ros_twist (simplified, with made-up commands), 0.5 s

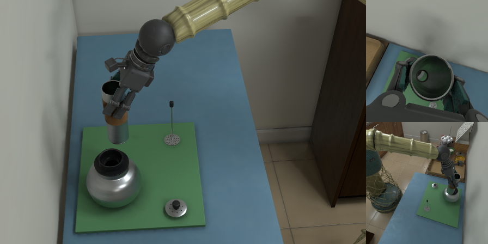R 1025 33 316, 50 10 -86, 20 -98 1, 59. Camera 740 1063 1317, 7 -70 -71, -99 -10 0

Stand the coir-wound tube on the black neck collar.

twist: {linear: {x: 0.024, y: 0.098, z: -0.018}, angular: {x: 0.01, y: 0.00, z: 0.02}}
gripper: {position: 0.052}
